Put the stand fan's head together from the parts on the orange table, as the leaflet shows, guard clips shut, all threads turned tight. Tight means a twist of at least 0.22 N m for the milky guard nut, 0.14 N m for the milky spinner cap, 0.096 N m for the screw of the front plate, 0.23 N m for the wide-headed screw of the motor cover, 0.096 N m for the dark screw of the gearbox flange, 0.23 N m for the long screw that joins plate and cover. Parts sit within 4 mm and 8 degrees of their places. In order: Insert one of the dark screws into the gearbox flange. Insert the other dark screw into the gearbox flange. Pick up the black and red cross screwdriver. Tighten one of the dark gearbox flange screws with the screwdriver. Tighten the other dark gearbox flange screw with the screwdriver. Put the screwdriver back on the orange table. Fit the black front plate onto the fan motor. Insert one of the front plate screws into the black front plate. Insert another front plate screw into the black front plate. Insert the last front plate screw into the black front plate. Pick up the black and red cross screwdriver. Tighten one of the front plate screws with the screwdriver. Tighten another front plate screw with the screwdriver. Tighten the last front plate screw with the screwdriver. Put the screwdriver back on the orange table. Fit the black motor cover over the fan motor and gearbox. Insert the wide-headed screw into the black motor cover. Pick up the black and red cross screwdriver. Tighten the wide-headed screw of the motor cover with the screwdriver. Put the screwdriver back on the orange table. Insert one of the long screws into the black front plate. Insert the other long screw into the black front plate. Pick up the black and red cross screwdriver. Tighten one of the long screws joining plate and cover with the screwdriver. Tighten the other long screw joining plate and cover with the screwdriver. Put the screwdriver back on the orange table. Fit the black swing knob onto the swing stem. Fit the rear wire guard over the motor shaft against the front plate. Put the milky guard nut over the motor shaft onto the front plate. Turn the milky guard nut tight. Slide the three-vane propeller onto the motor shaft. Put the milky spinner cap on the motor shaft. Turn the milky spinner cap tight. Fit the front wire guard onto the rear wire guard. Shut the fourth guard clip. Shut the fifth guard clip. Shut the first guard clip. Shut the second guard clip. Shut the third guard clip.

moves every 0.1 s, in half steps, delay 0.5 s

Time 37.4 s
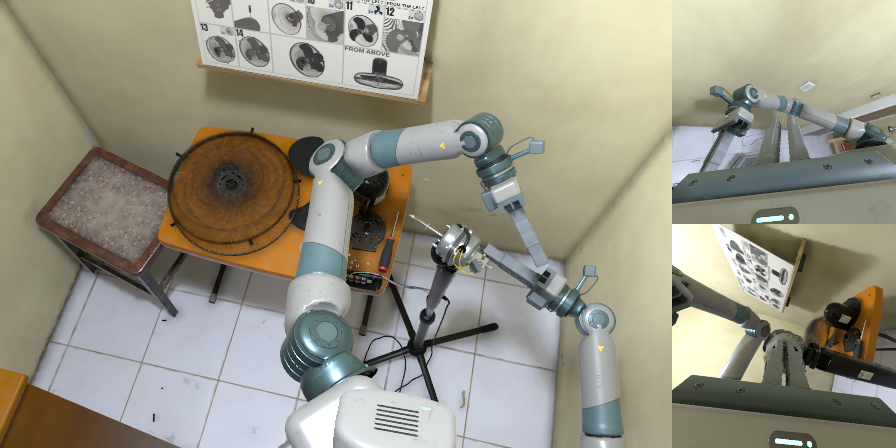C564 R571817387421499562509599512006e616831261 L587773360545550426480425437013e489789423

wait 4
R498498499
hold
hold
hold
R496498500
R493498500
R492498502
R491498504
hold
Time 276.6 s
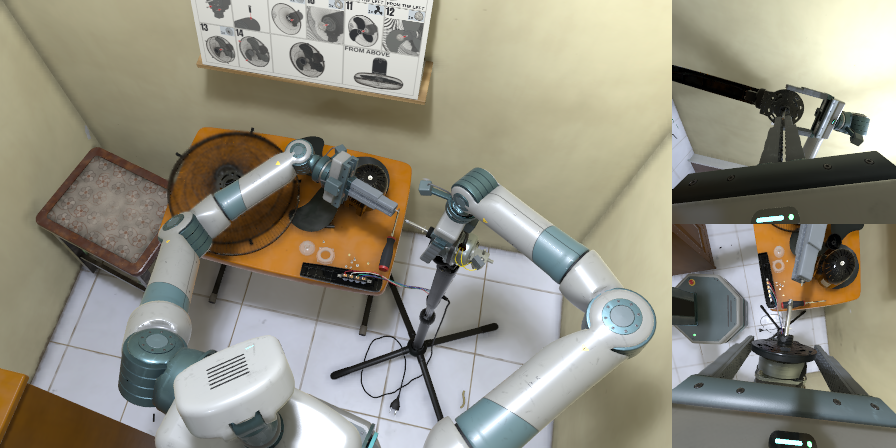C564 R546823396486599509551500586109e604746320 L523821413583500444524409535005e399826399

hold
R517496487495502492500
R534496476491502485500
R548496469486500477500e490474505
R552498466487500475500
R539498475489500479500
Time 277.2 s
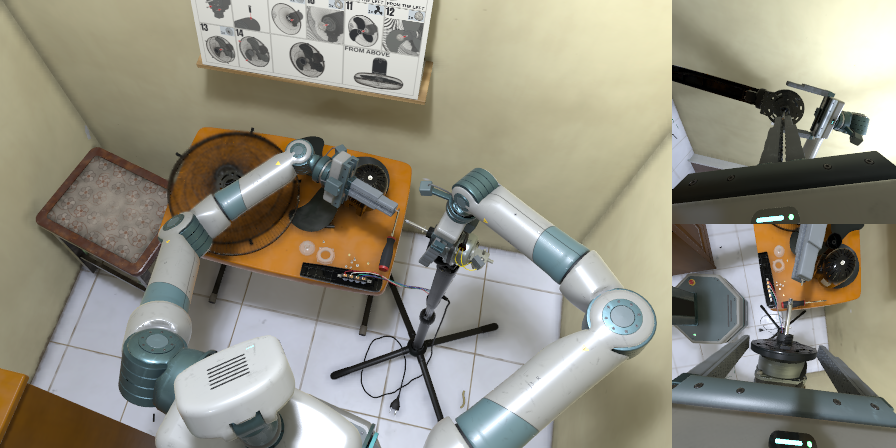C564 R546823396486599509551500586126e604746320 L523821413583500444524409535005e399826399

R522498483
hold
hold
hold
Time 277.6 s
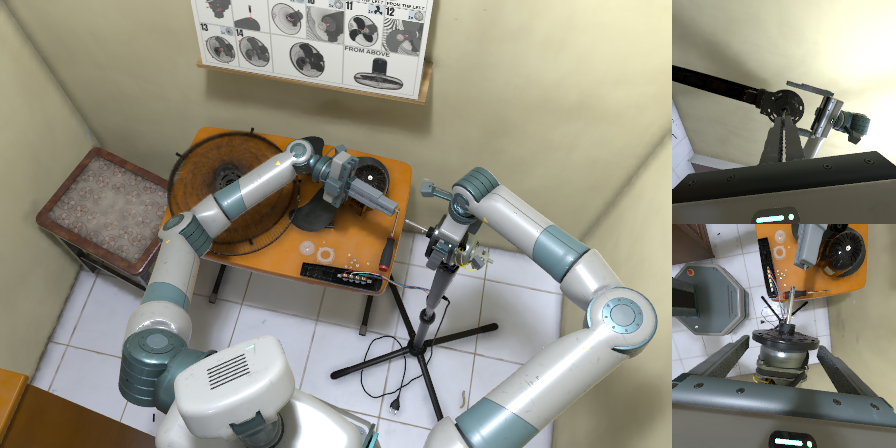C564 R552823392495600503551500586126e603743320 L523821413583500444524409535005e399826399

hold
R498498499500500500474
R500498500500500500460
R500498500500500500460
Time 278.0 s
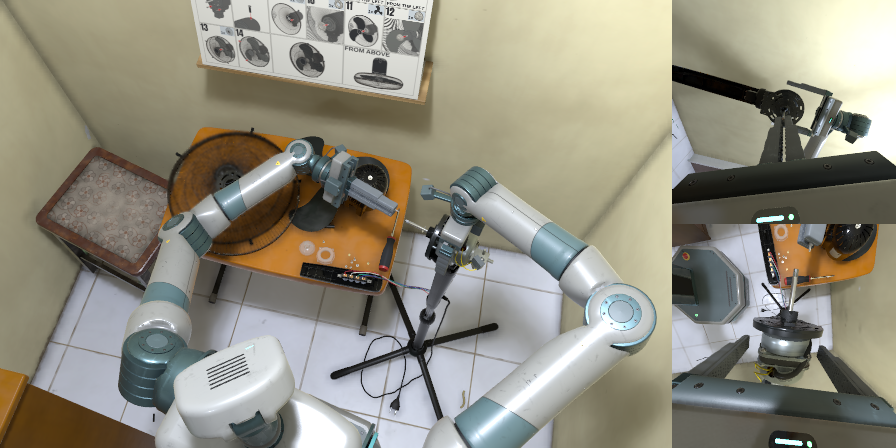C564 R555823390501600500551499586126e603742321 L523821413583500444524409535005e399826399

R500498500500500500460
R499498497500500500460
R499498497502500501490
R499498497502500501490
R499498497502500501490
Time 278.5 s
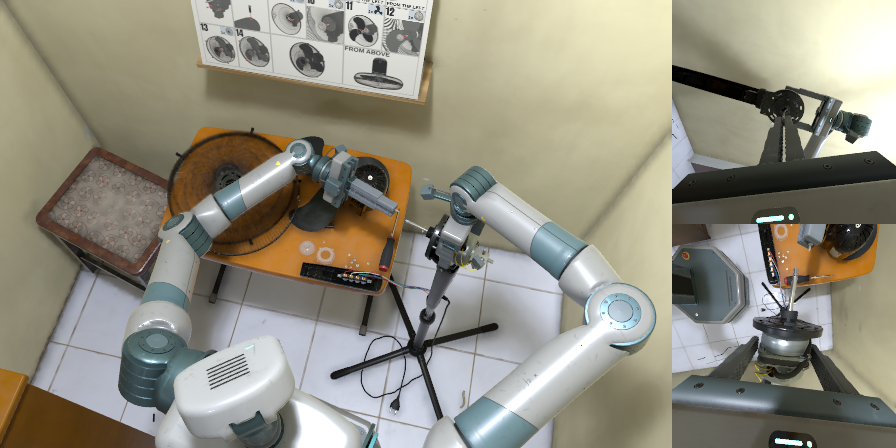C564 R555823391501600500551500586084e603741321 L523821413583500444524409535005e399826399

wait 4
L496496472501496498500
L496494446499492497500e459518482
L500494425498490496500
L509494421498490496500
L530494429
L550494439
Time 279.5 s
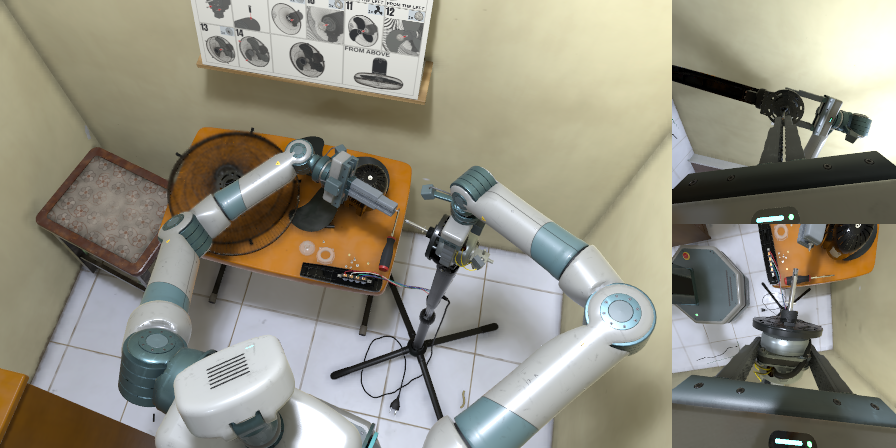C564 R555823391500600500551500586082e603742321 L523821413583500444524409535005e398827399

L563494448
L567496452
L561496458
L549496467
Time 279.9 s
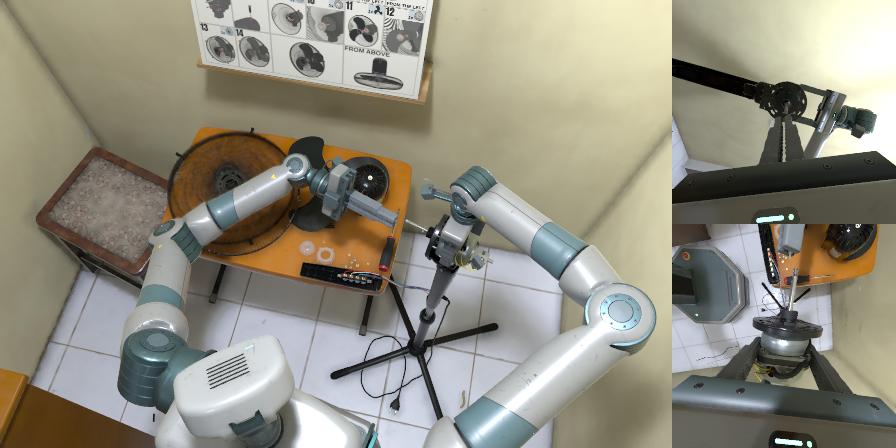C564 R555823391500600500551500586082e603742321 L523820402586498448520409536005e392831395

R498498499500500500500 L530498479
L516498489
hold
hold
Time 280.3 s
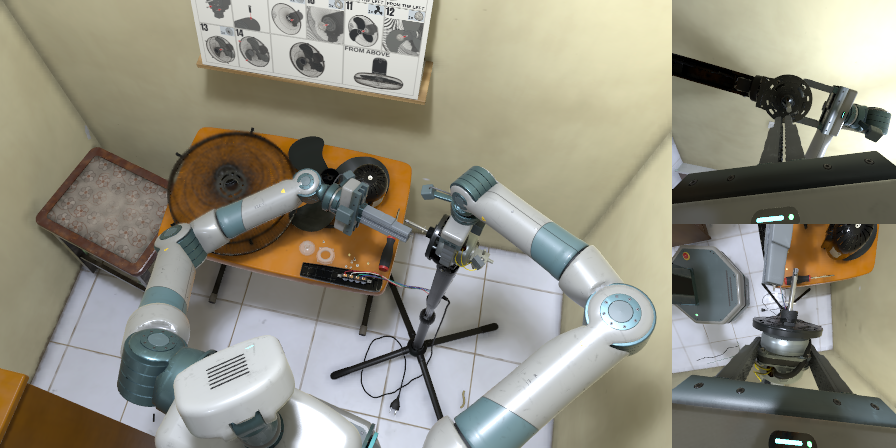C564 R555823391500600500551500586082e603742321 L533820394586498449520409537005e398833395

hold
hold
L502496497
L504496493
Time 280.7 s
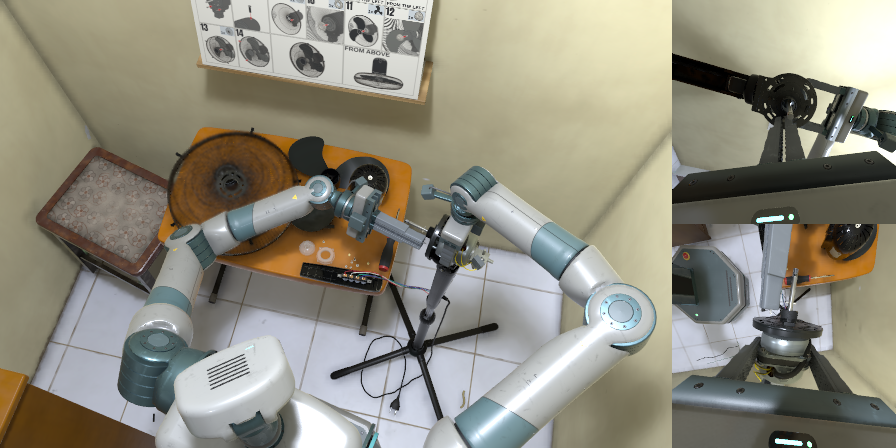C564 R555823391500600500551500586082e603742321 L538820391586498449520409537005e401833395

hold
hold
hold
hold
L501498498
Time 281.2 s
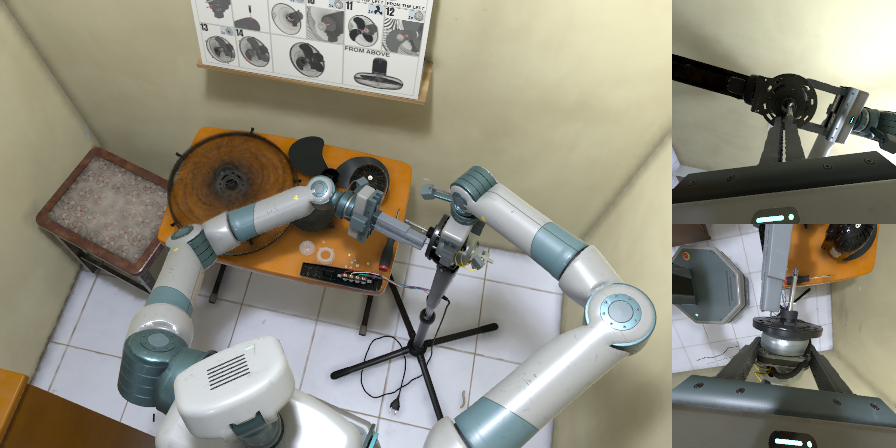C564 R555823391500600500551500586082e603742321 L538819391586498449520409537005e402833395

L504498498
hold
hold
L501498498
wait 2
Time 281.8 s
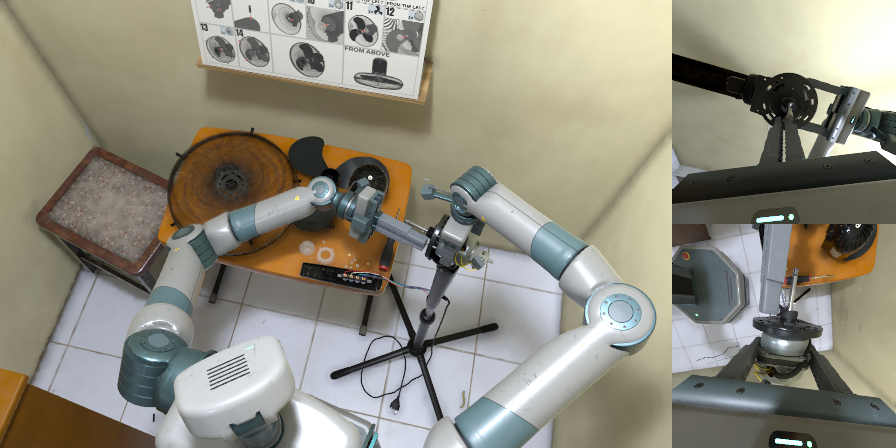C564 R555823391500600500551500586082e603742321 L539819390586498449520409537005e402833395

L502498497
L504498493
L507498493
L508498491
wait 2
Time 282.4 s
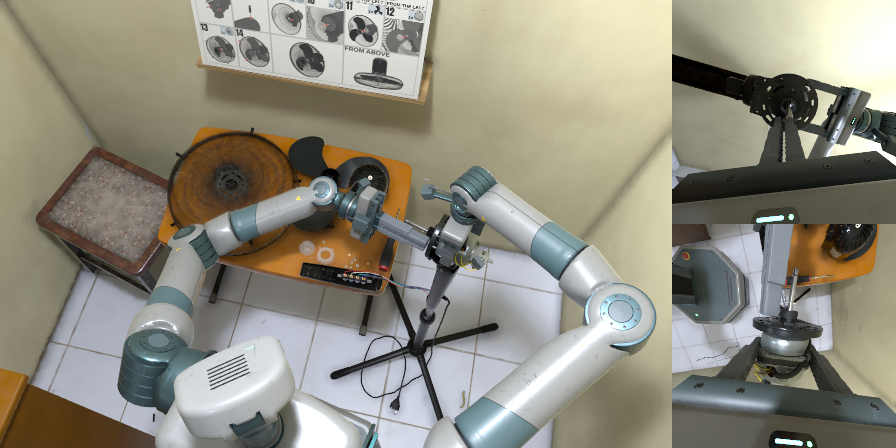C564 R555823391500600500551500586082e603742321 L540819390586498449520409537005e403833395

hold
L504500493
hold
hold
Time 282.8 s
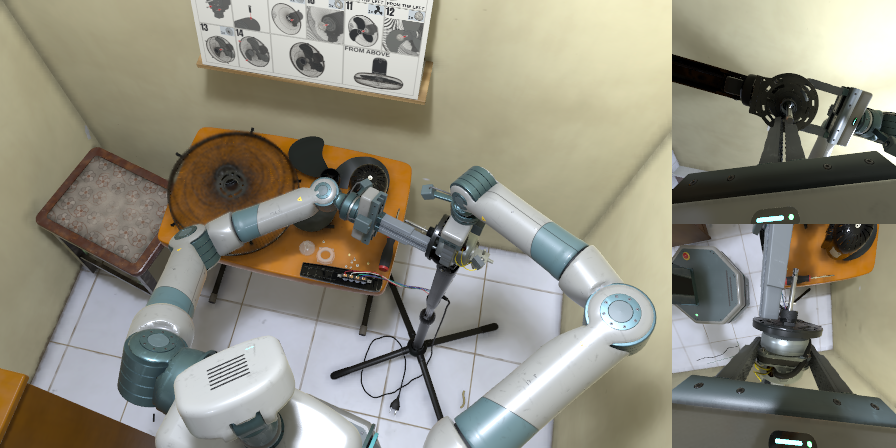C564 R555823391500600500551500586082e603742321 L540819390586498449520409537005e404833395

L499500497
L496498500
hold
hold
L496498500
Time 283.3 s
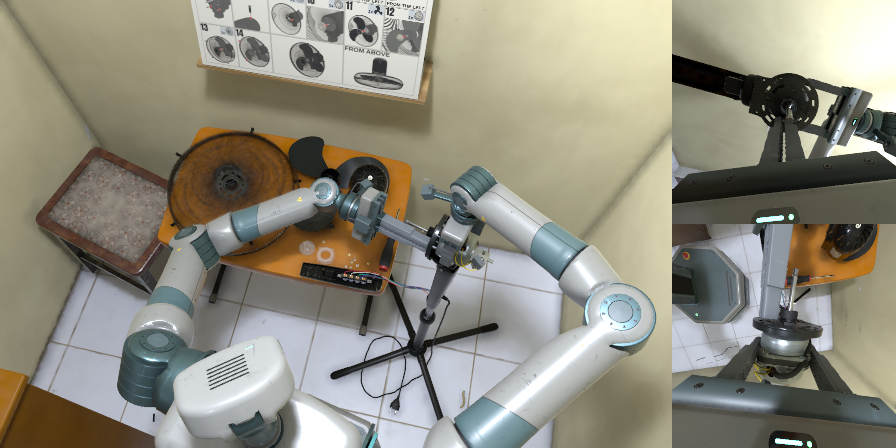C564 R555823391500600500551500586082e603742321 L540819390586498449519409537005e404833395

hold
hold
R501498498500500500522 L498498499500500500510
L499498497500500500508e502496504
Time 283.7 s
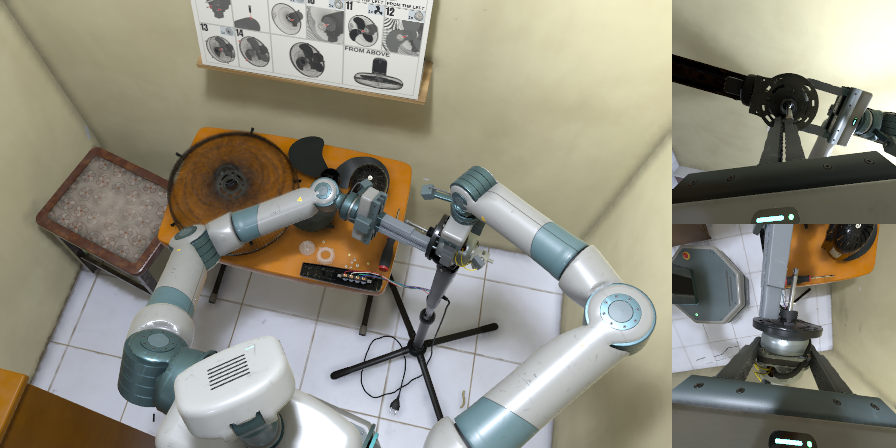C564 R555823391500600500551500586082e603742321 L540819390586498449520409537005e403833395

Le502496504
hold
hold
L499498497
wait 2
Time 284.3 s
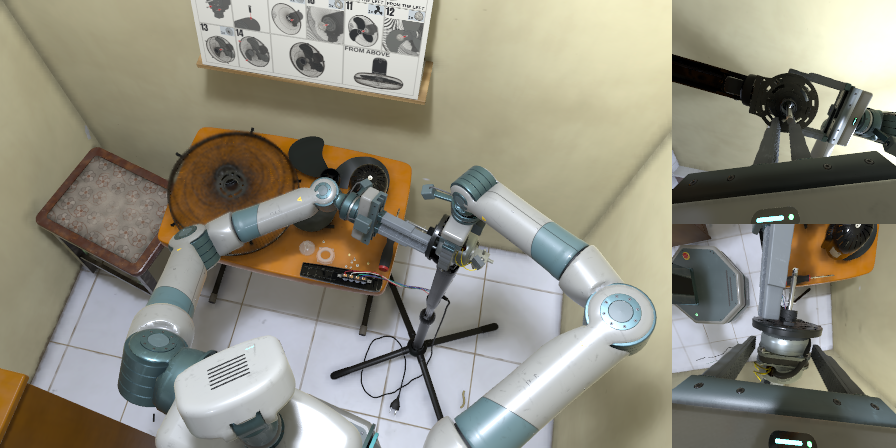C564 R556823391500600500551500586104e603742321 L540819390586498449520409537013e403833395

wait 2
R497456498 L473500514
R497414498 L446498530
R497378498 L418492548498500503500
R494368499500502500494e483436489 L405480561492500509500
R481380507498504503500 L406456576482500522500
R464406520496510507484 L408432587469502535500
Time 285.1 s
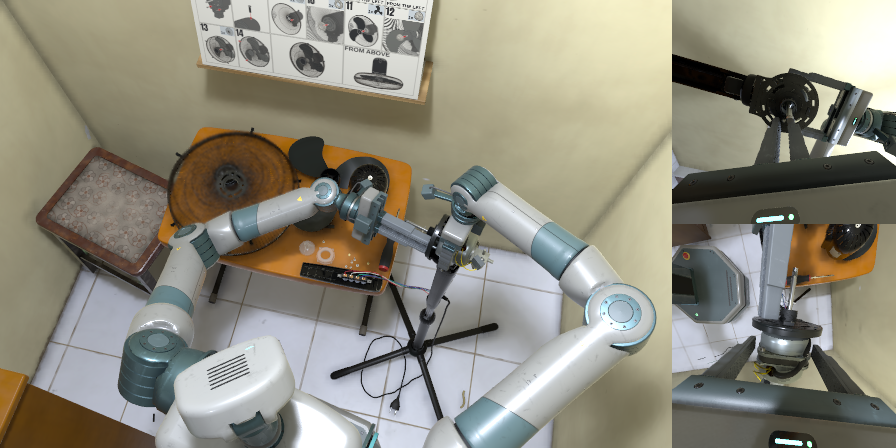C564 R556823391500600500551500586104e603741321 L540819390586498449520409537013e403833395

R432468538493520515500 L408414594454502544500e442384556
R404528556490528520484 L403410595439500552500e444380552
R385574567488536523500 L396416588419498558500e441392538
R377596572488540523485 L390424578400498558500e439408523
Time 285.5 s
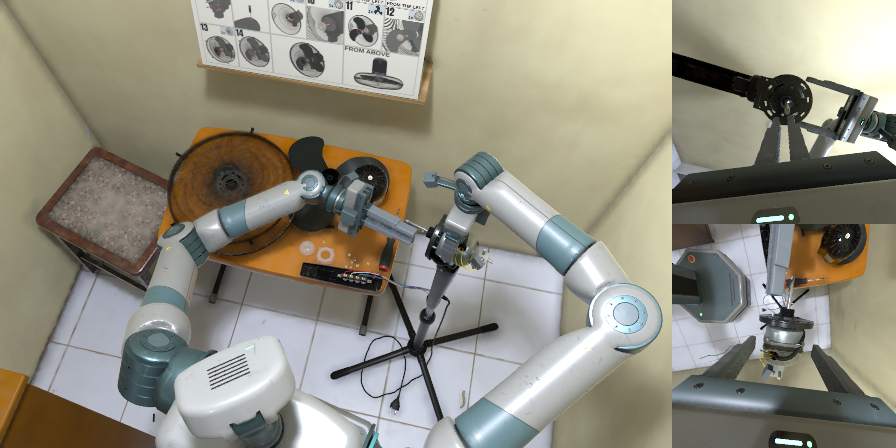C564 R555805391500600500551500586098e601732319 L529818397586499449522411539013e393829397

R377604569490542520500 L393444558387498557500e441436508
R379610566492542516483 L400462539382500553500e444458496
R381614562495542511500 L409482521379502550500e449484487
R385620560497542508484 L416498509379506547500e452496482
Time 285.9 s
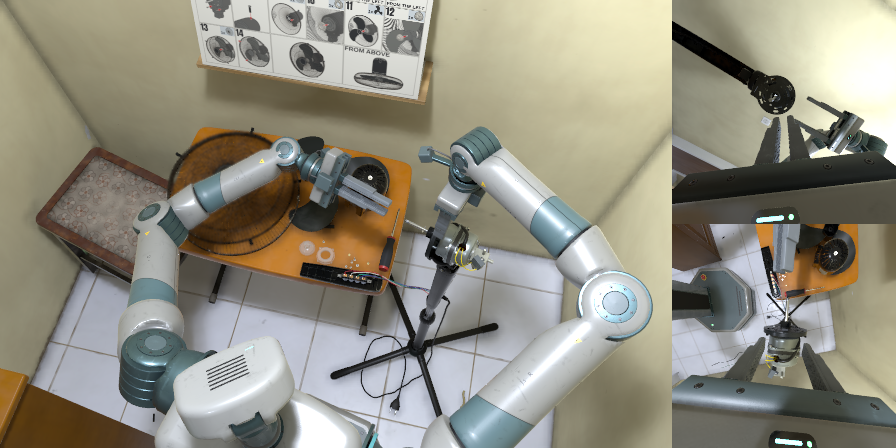C564 R542802399490599496562509578067e593733328 L512804414585507448544436563013e383811405

R388626555501540503500 L422514496378510544500e454508479
R394630549503538499492 L427524488380514541500e457514475
R398634542508532495500 L433534479381518539500e459520472
R401638537511528493500 L435542471381522536500e461522471
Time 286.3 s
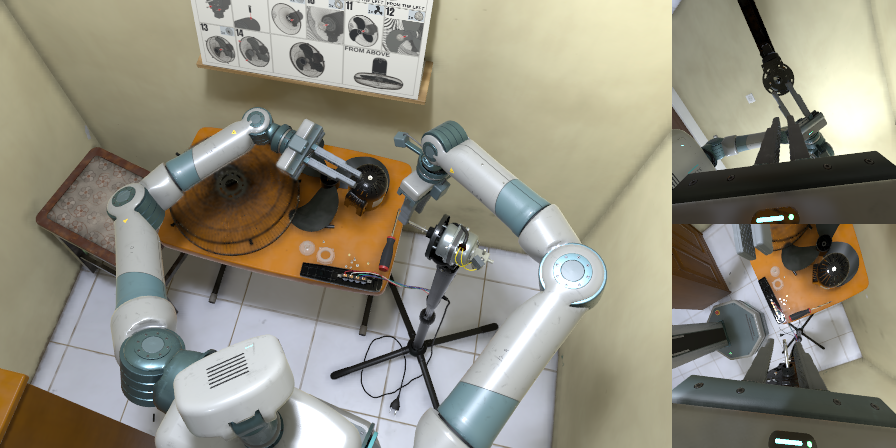C564 R526817409481598493575519563035e582743342 L498798422584501446554491584013e373802405

R405642531517520492500 L440548465382524535500e464528468
R409646525522514490500 L442556461383528533500e465532466
R413648519528504489500 L444560458384530531500e467534465
R416650514531496489500 L448564456385532530500
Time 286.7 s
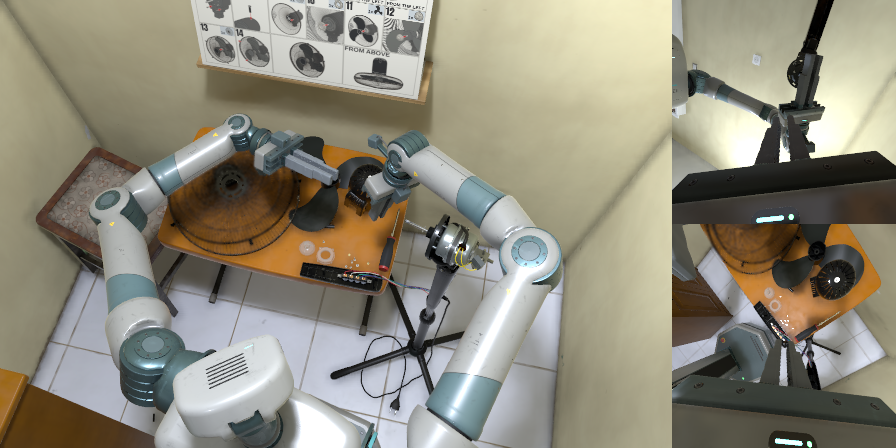C564 R508837418478598497586521546011e570754353 L485800422583486446552556565013e364803401

R426646508530490490500 L449566454386534528500
R439638504526488493500 L453566454393534525500
R460626501519490496500e441578511 L466548467421526517500
R478608498 L482526479454514509500
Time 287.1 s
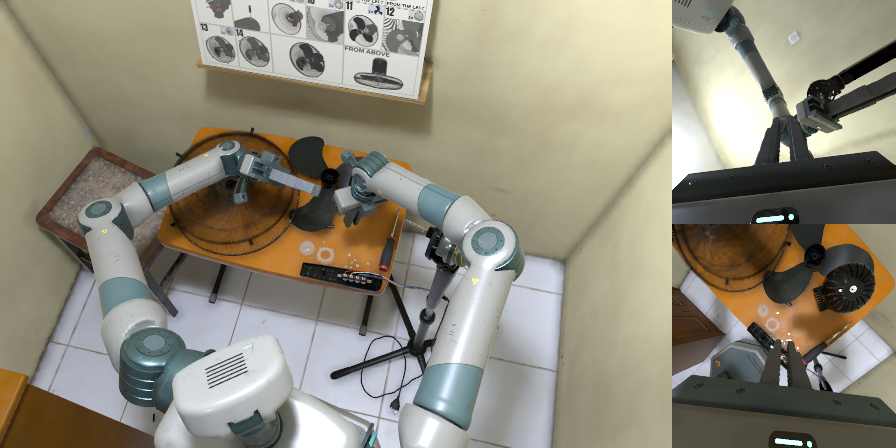C564 R493860423483598507592513537011e557764360 L475808417581468451542591509013e358808395

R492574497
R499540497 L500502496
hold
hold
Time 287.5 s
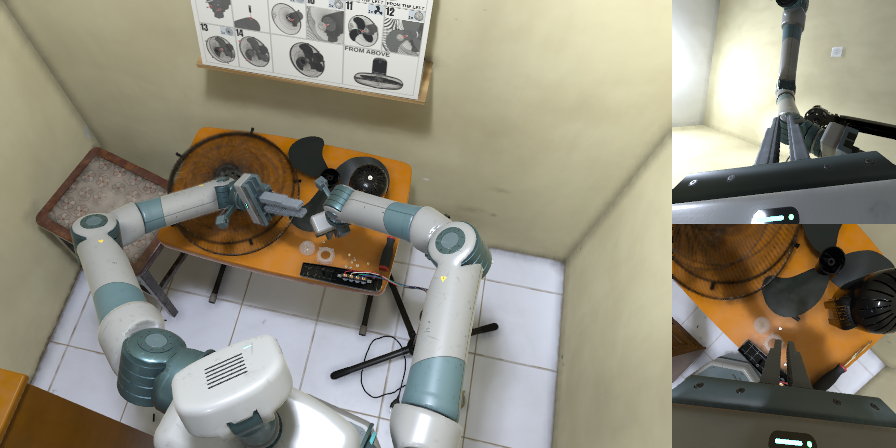C564 R482883425488597520591502542011e545776364 L467818411579453461524582448013e353813390

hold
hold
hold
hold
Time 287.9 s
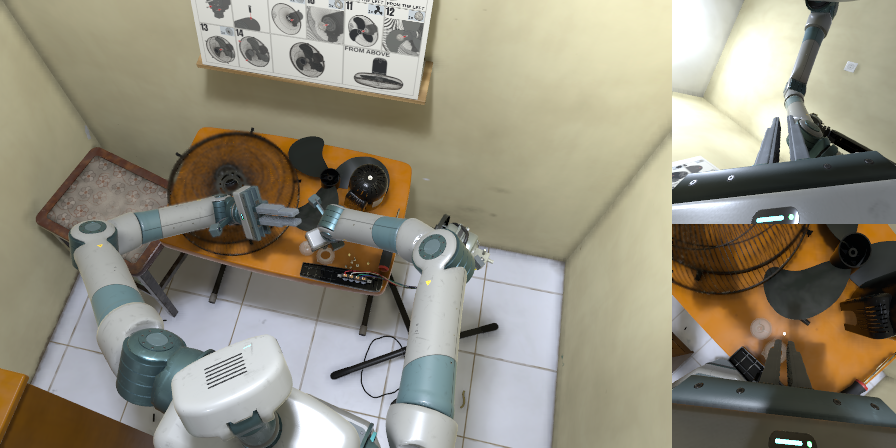C564 R480894425488597523590500544011e542782364 L466821409579450465519575436013e352813389

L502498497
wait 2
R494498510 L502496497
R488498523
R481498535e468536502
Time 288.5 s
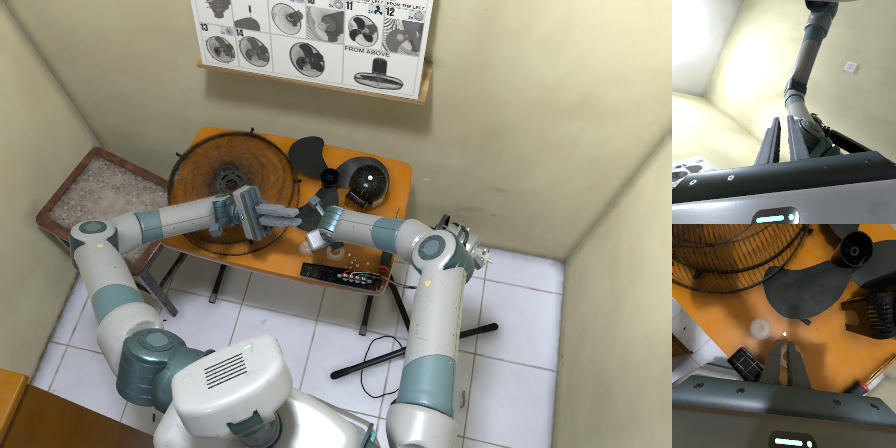C564 R480895425488597523590500544011e542782364 L466821409579450465519575437013e352813389

R479500537e471546498
R485508528e473546497
R492516514e482540496 L502498497
R497514505
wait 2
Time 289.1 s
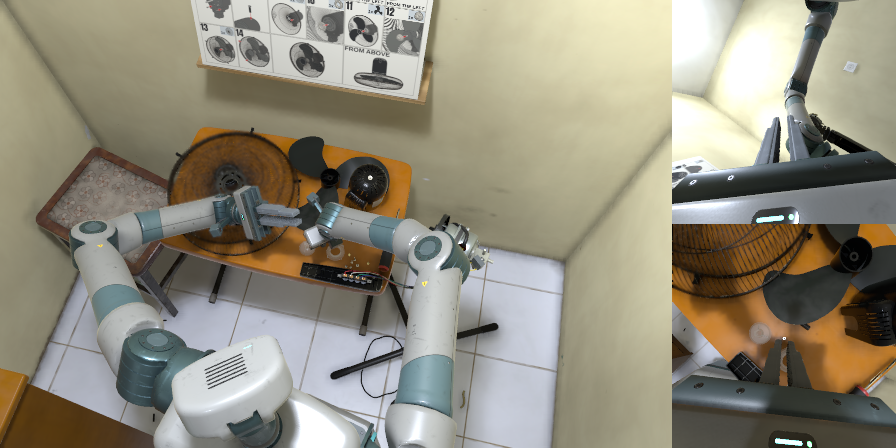C564 R478895429489597523590500544011e539786364 L466821409579450465519575437013e352813389

hold
hold
R502506497
R502512497
